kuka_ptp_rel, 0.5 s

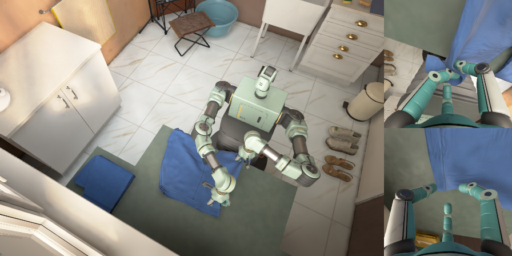R joints 104 -1 -98 55 -113 105 52, 615 31 905, 14 0 -99, -86 49 -13, 50, tips 0 -33 147, 29 17 147, -28 16 146. L joints 107 24 -85 128 -106 108 32, 333 64 913, 0 -1 -100, 79 -62 0, 17, tips 0 17 144, -17 9 134, -11 -9 141. Torso joints 216. Base. Camera 929 46 2183, -44 -23 -87, -47 88 0

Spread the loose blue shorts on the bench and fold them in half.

R: PTP_REL {A1 -2.73, A2 -4.22, A3 -0.71, A4 -7.62, A5 0.33, A6 -1.16, A7 -3.47}
R: GRIP(49.9)
L: GRIP(17.6)
